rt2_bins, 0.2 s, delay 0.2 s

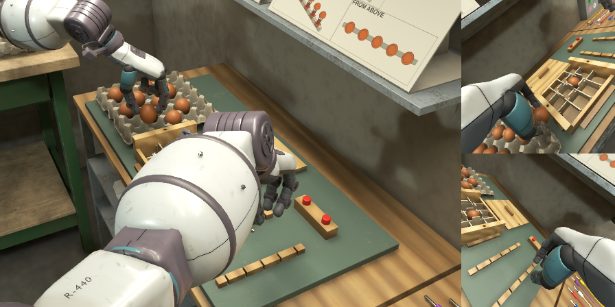R 717 -383 174, 0 0 -100, 96 29 0, 19, tips 21 38 153, 30 78 155, 6 77 155. L 723 100 147, 0 1 -100, -91 40 0, 21, tips 21 -30 153, 22 -85 155, 9 -56 78. Base. Camera 258 -919 801, 47 66 -58, 83 -56 2

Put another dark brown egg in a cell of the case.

0 128 128 128 128 128 128 213 128 128 128 128 128 128 128 128 128 133 101 128 129 128 101 243 128 128 128 128 128 128 128 128 128 128 128 128
